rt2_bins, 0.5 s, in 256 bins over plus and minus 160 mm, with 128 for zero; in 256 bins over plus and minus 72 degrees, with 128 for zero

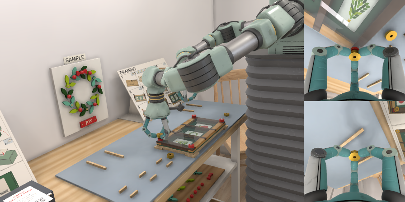R 554 -28 59, 0 0 -100, 37 -93 0, 21, tips 0 -19 132, 16 9 132, -16 9 132. L 429 412 52, 0 0 -100, -92 39 0, 21, tips 0 20 132, 15 -8 132, -16 -9 132. Base. Camera -157 1192 492, 59 -76 -28, -80 -59 -9

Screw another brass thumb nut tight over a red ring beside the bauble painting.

0 95 174 130 128 128 199 244 128 128 128 128 128 128 128 128 128 128 128 128 128 128 128 244 128 128 128 128 128 128 128 128 128 128 128 128
